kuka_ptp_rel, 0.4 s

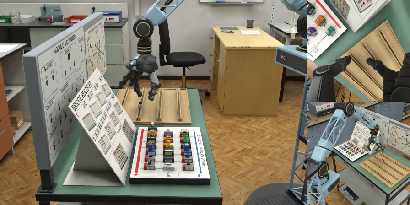R joints -3 48 -14 89 14 45 42, 801 -75 133, 0 0 -100, 53 -85 0, 45, tips 0 -36 176, 30 125 157, 0 33 178, -30 122 159. Torso joints 620. Camera 1096 1321 630, -22 -91 -35, -97 23 -1

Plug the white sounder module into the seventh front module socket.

PTP_REL {A1 6.04, A2 0.13, A3 4.12, A4 -1.10, A5 -4.25, A6 0.16, A7 -16.84}
